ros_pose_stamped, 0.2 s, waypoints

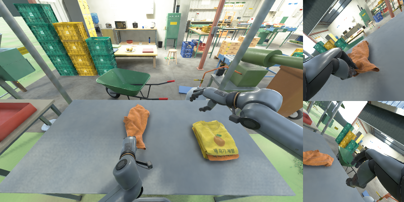R 497 -229 326, 35 23 -91, 74 52 42, 45, tips 16 16 124, 26 77 124, 6 78 124, -15 78 121. L 393 102 95, 31 6 -95, -93 -16 -32, 0, tips 13 -44 122, 24 -49 124, 6 -53 127, -13 -48 121. Base. Head 0 42. Camera 134 0 671, 74 0 -67, 0 -100 0
right_pose: {position: {x: 0.4971, y: -0.2288, z: 0.3258}, orientation: {x: 0.450, y: 0.867, z: 0.189, w: 0.104}}
right_gripper: {position: 0.0455}
right_thumb: {thumb_x: 0.0164, thumb_y: 0.0156, thumb_z: 0.1238}
right_index: {index_x: 0.0263, index_y: 0.0774, index_z: 0.1244}
right_middle: {middle_x: 0.0056, middle_y: 0.0778, middle_z: 0.1244}
right_ring: {ring_x: -0.0154, ring_y: 0.0781, ring_z: 0.1213}
left_pose: {position: {x: 0.3928, y: 0.1019, z: 0.0948}, orientation: {x: -0.756, y: 0.635, z: -0.102, w: 0.124}}
left_gripper: {position: 0.0000}
left_thumb: {thumb_x: 0.0132, thumb_y: -0.0440, thumb_z: 0.1223}
left_index: {index_x: 0.0236, index_y: -0.0488, index_z: 0.1244}
left_middle: {middle_x: 0.0056, middle_y: -0.0527, middle_z: 0.1272}
left_ring: {ring_x: -0.0126, ring_y: -0.0480, ring_z: 0.1212}
base: {forward: 0.0000, left: 0.0000, turn_left: 0.000}
head: {pan: -0.001, tilt: 0.733}

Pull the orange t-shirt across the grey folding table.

right_pose: {position: {x: 0.4971, y: -0.2290, z: 0.3257}, orientation: {x: 0.450, y: 0.867, z: 0.189, w: 0.104}}
right_gripper: {position: 0.0452}
right_thumb: {thumb_x: 0.0164, thumb_y: 0.0158, thumb_z: 0.1238}
right_index: {index_x: 0.0260, index_y: 0.0780, index_z: 0.1244}
right_ring: {ring_x: -0.0149, ring_y: 0.0782, ring_z: 0.1212}
left_pose: {position: {x: 0.3734, y: 0.1020, z: 0.0769}, orientation: {x: -0.758, y: 0.636, z: -0.093, w: 0.114}}
left_thumb: {thumb_x: 0.0228, thumb_y: -0.0802, thumb_z: 0.1005}
left_index: {index_x: 0.0218, index_y: -0.0250, index_z: 0.1111}
left_middle: {middle_x: 0.0056, middle_y: -0.0350, middle_z: 0.1169}
left_ring: {ring_x: -0.0122, ring_y: -0.0480, ring_z: 0.1212}
